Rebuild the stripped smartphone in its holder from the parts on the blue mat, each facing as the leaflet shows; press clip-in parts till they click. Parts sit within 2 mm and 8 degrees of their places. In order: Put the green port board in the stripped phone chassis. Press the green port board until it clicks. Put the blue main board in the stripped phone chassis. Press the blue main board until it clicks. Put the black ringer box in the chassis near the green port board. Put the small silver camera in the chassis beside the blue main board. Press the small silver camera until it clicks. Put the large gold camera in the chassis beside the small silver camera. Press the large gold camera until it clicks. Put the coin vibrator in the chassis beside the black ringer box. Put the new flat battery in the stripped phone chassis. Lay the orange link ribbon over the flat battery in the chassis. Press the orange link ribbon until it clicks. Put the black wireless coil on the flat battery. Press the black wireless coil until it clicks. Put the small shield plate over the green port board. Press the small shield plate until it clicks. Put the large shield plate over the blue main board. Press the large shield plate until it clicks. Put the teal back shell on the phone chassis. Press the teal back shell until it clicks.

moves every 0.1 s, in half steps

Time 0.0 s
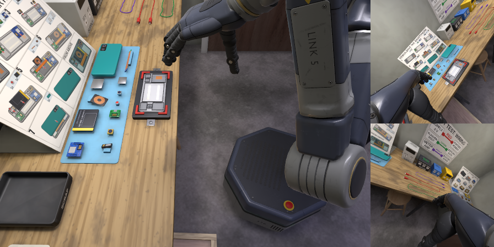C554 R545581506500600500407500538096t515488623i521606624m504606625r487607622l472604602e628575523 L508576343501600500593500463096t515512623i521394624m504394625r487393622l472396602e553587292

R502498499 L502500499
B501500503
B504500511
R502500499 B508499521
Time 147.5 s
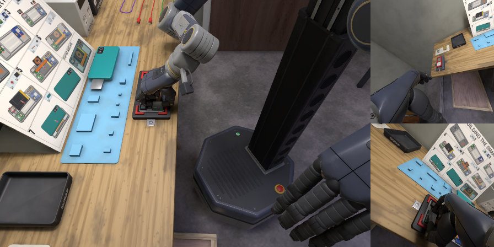C554 R478639368499600503400499503012t517527606i518566608m506544567r490542559l479540554e490615438 L542577280500600501589500545096t515512623i521394624m504394625r487393622l472396602e609587281

hold
Rt500501500i500497499
Ri500499500
Rt500499500i500501500
Rt500497500i500502500
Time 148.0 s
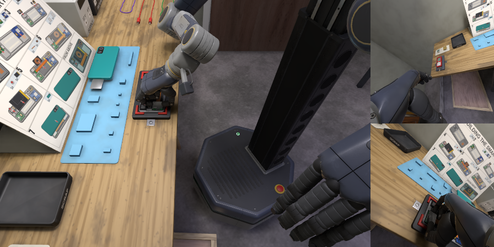C554 R478639368499600503400499503013t517527606i518566608m506544567r490542559l479540554e490615438 L542577280500600501589500545096t515512623i521394624m504394625r487393622l472396602e609588281

Rt500496500i500504500
Rt500495500i500505500
hold
Rt500498500m500500502r500499501l500500501
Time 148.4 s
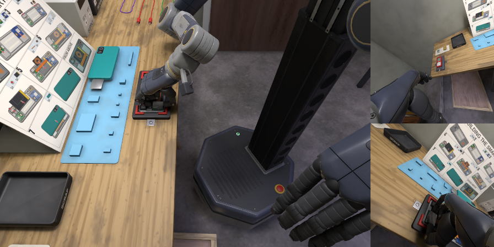C554 R478639368499600503400499503019t517523606i518570607m506544567r490542559l479540554e490615438 L542577280500600501589499545096t515512623i521394624m504394625r487393622l472396602e609588281

R499498503
R499492503r500500502
R503484501499500498500i499500500m500500503r500500502l500500502e503502494
R513480499497498495500m500500504r500499503l501499503e557536483
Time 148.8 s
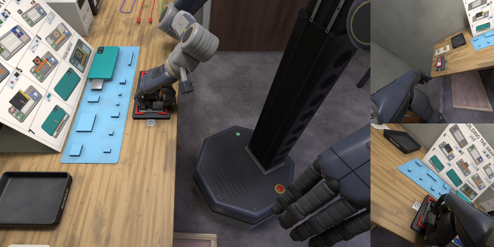C554 R479637368500600502400500503021t517522606i518571607m506544569r490541561l478540555e491615437 L542577280500600501589499545096t515512623i521394624m504394625r487393622l472396602e609587281

R522482501496500489500m500500504r500498503e614564474
R528494509496502486500m500500503r500499503l500499502e612552475
R529506511498500485500l500500502e582530485
R520508507498500489500r500500502e544514493
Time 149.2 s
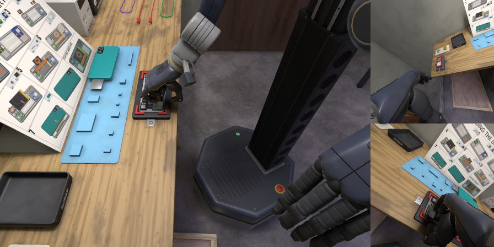C554 R485636368511599500401511502021t517522606i517571607m506544574r490540565l479539559e512625433 L542577280500600501589500545096t515512623i521394624m504394625r487393622l472396602e609587281

Re515504498
hold
hold
hold
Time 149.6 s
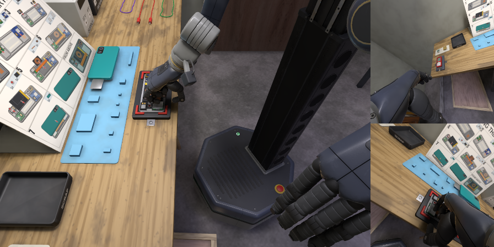C554 R485636369512599500401512503021t517522606i517571607m506544574r491540566l479539559e514626433 L541577280500600501589499545096t515512623i521394624m504394625r487393622l472396602e609587281

hold
hold
hold
R500504504
R500510504
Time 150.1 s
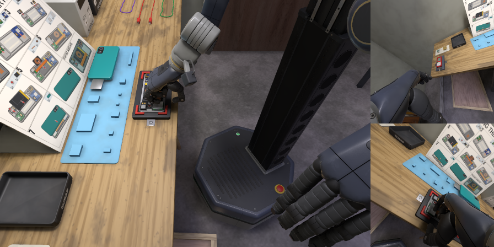C554 R485636369512599500401512503021t517522606i517571607m506544574r491540566l479539559e514626433 L542577280500600501589500545096t515512623i521394624m504394625r487393622l472396602e609587281

R502514503
R501516502
R503520501500500500500
R503522501
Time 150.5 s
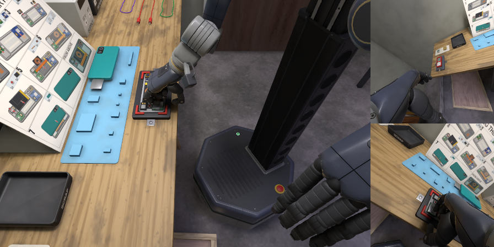C554 R485638369511599499401511503020t517522606i517570605m506544574r491540566l479539559e517627434 L542576280500600501589500545096t515512623i521394624m504394625r487393622l472396602e609587281

Ri499502504
R505518501i499504505
Ri499505506
hold
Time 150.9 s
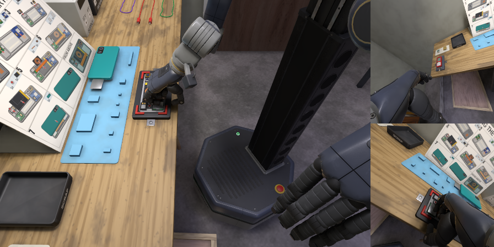C554 R485639369509600498400509503019t517522606i518568604m506544574r491540566l479539559e518627435 L542577280500600501589500545096t515512623i521394624m504394625r487393622l472396602e609588281

R507514500t500496501i498511507
R507502500i498512507
R503490501i498513506
R488482507i498511505
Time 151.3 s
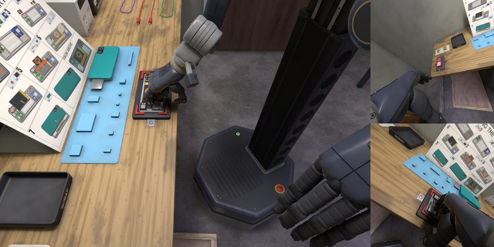C554 R486637369510599499401511503026t517518607i516575609m506544574r491540566l479539559e516626433 L542577280500600501589500545096t515512623i521394624m504394625r487393622l472396602e609588281

R471478514502500499500i498509502
R443478528502498503500i500500499
R417480541500498504500i501494496
R396486548501498506500i501493497
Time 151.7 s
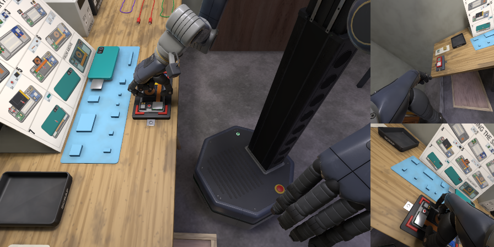C554 R473633374509600500400509502029t517518607i515580610m506544574r491540566l479539559e512625434 L542576280500600501589500545096t515512623i521394624m504394625r487393622l472396602e609587281

R383492553502498508500i501495498
R379500554502496508500e475492524
R379502554502496508500e470488524
R388506550501498509500e475488521
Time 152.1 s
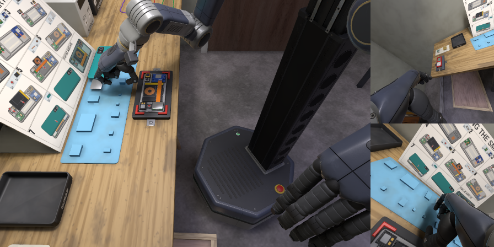C554 R446633385504600503400504500027t517518607i516575608m506544574r491540566l479539559e507623439 L542577280500600501589500545096t515512623i521394624m504394625r487393622l472396602e609587281

R406510545501498509500
R433512532
R458512519500500504500
R482510508500500504500
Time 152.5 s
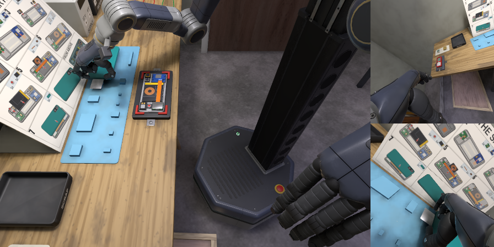C554 R430635393501600503400501499027t517518607i516575608m506544574r491540566l479539559e503622442 L542576280500600501589500545096t515512623i521394624m504394625r487393622l472396602e609588281

hold
hold
hold
hold
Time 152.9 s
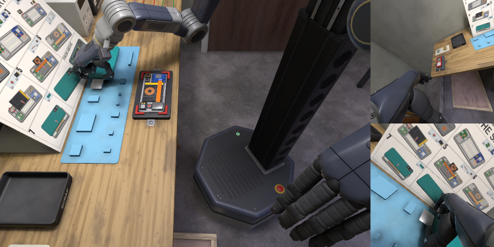C554 R429636393499600504400499499027t517518607i516575608m506544574r491540566l479539559e504622442 L542577280500600501589500545096t515512623i521394624m504394625r487393622l472396602e609587281

R501500502
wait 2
R501504502
R501510502
R500518500500502500500
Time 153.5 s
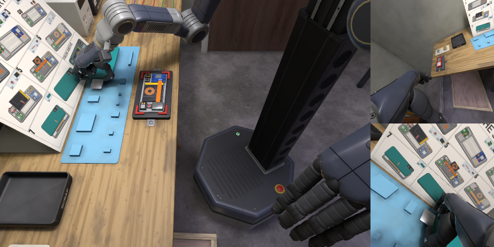C554 R429637393499600504400499499027t517518607i516575608m506544574r491540566l479539559e504622442 L542577280500600501589500545096t515512623i521394624m504394625r487393622l472396602e609587281

R497524499
R497522499
R500512500
R501506502
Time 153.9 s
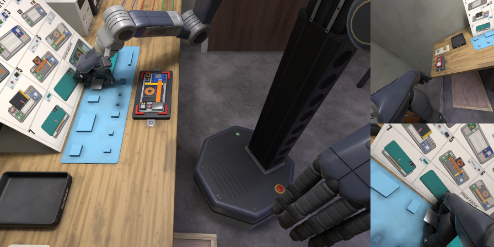C554 R429641392500600504400500500027t517518607i516575608m506544574r491540566l479539559e506623441 L542577280500600501589499545096t515512623i521394624m504394625r487393622l472396602e609587281

hold
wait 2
Rt500505500i501495500
hold
Ri500495500
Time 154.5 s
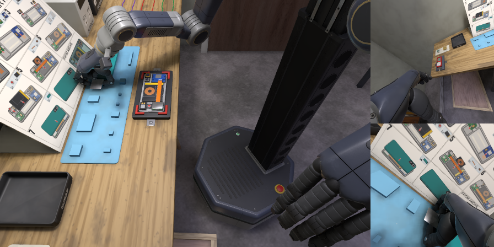C554 R429642392500600504400500500021t517521607i517572608m506544574r491540566l479539559e506623442 L542577280500600501589500545096t515512623i521394624m504394625r487393622l472396602e609587281

Ri500497500
Ri500499500
Rt500498499i501498499
Rt500500499i501497499m500500497r500500498l500500498
Rr500500497
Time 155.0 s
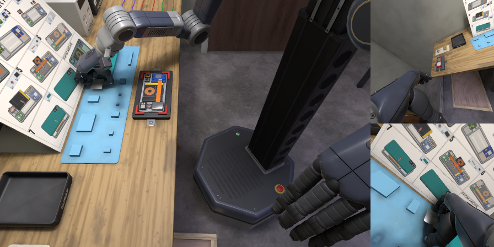C554 R429642392499600504400500500020t517521606i517569607m506544573r491540565l479539559e506623442 L542577280500600501589500545096t515512623i521394624m504394625r487393622l472396602e609588281

Rt500503499i500496499m500500497l501500497
Rm500500497r500500497
Ri500496499m500500497r500500497l500500498
Rm500500497l500500498
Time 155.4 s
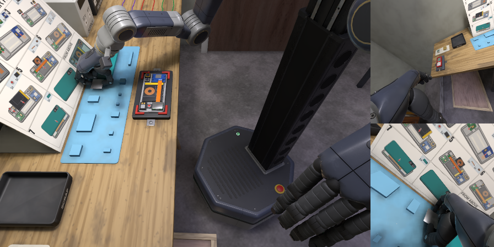C554 R429641392499600504400499500018t517523606i517568607m506544569r491540562l479539556e506623442 L542577280500600501589500545096t515512623i521394624m504394625r487393622l472396602e609587281

Rm500500497r499501498l500501498
R501498502
R501496502
R506486503500496500500r500501499
